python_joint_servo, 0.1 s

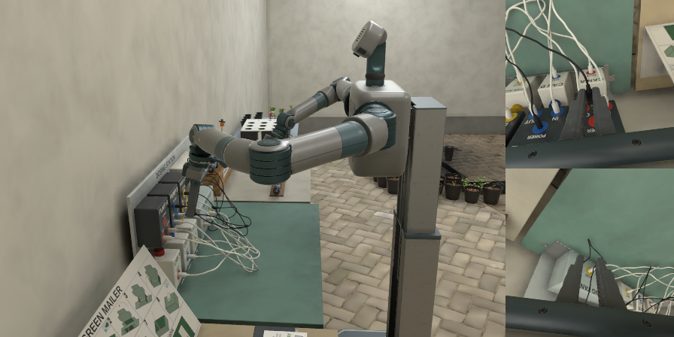R joints 58 88 -81 126 70 -37 8, 498 -399 196, 47 33 -82, -58 82 0, 22. L joints 88 50 -89 105 79 -83 56, 652 287 282, 22 0 -98, -1 100 0, 11. Torso joints 826. Base. Camera 288 1671 887, 11 -94 -31, -99 -11 -3
right.servo_j([1.008, 1.539, -1.419, 2.205, 1.213, -0.641, 0.146])
right.gripper.move(0.022)
left.servo_j([1.543, 0.868, -1.548, 1.827, 1.373, -1.447, 0.977])
left.gripper.move(0.011)
torso.move(0.826)
base.move(0.000, 0.000, 0.000)

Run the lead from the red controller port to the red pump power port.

left.servo_j([1.532, 0.816, -1.544, 1.697, 1.358, -1.423, 0.883])
left.gripper.move(0.000)
